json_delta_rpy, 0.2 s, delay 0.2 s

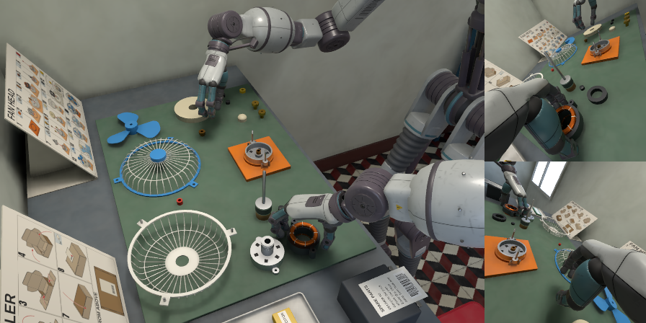R 626 -297 104, 14 15 -98, 71 67 21, 40, tips 21 28 153, 33 88 155, 9 88 155. L 583 196 40, 2 -3 -100, -68 73 -4, 85, tips 22 -5 153, 34 -108 154, 9 -111 154. Base. Camera 943 701 844, -28 -68 -68, -92 40 -2

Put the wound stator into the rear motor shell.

{"left": {"grip": 0.51, "thumb": {"thumb_x": 0.0, "thumb_y": -3.0, "thumb_z": 0.0}, "index": {"index_x": 0.0, "index_y": -1.6, "index_z": 0.0}, "middle": {"middle_x": 0.0, "middle_y": 3.1, "middle_z": 0.0}}}
